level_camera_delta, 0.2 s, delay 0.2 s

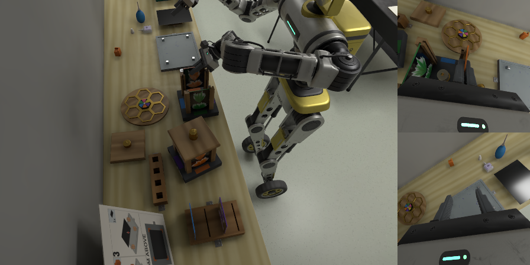R -115 715 1154, -70 71 13, 18 0 98, 54. L -35 803 832, -75 64 -16, -20 1 98, 2. Base. Camera 972, -1 84 54, 100 1 0

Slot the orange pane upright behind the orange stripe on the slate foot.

R500501500 L499534500500500500498
